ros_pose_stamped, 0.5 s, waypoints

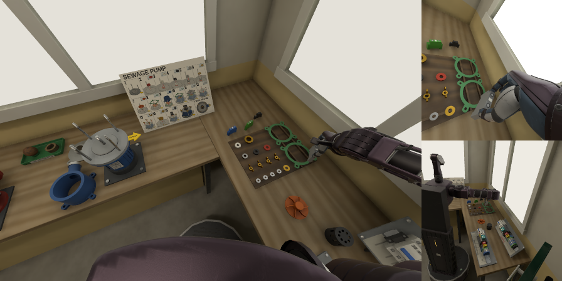R 434 -357 192, 0 0 -100, 92 -39 0, 24, tips 13 13 104, 13 60 105, 6 38 52, -9 36 47, -19 36 43. Base. Camera 123 1 666, 56 5 -83, 8 -100 0
pose: {position: {x: 0.4342, y: -0.3569, z: 0.1923}, orientation: {x: 0.833, y: 0.553, z: -0.001, w: 0.001}}
gripper: {position: 0.0237}
thumb: {thumb_x: 0.0132, thumb_y: 0.0129, thumb_z: 0.1045}
index: {index_x: 0.0128, index_y: 0.0601, index_z: 0.1052}
middle: {middle_x: 0.0057, middle_y: 0.0382, middle_z: 0.0524}
ring: {ring_x: -0.0089, ring_y: 0.0358, ring_z: 0.0468}
little: {little_x: -0.0190, little_y: 0.0355, little_z: 0.0428}
base: {forward: 0.0000, left: 0.0000, turn_left: 0.000}

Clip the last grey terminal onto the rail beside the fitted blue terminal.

pose: {position: {x: 0.4332, y: -0.3565, z: 0.1930}, orientation: {x: 0.833, y: 0.553, z: 0.000, w: 0.002}}
gripper: {position: 0.0086}
thumb: {thumb_x: 0.0148, thumb_y: 0.0289, thumb_z: 0.1015}
index: {index_x: 0.0151, index_y: 0.0443, index_z: 0.1013}
middle: {middle_x: 0.0057, middle_y: 0.0383, middle_z: 0.0523}
ring: {ring_x: -0.0090, ring_y: 0.0354, ring_z: 0.0471}
little: {little_x: -0.0187, little_y: 0.0355, little_z: 0.0427}
base: {forward: -0.1193, left: 0.0095, turn_left: -0.315}
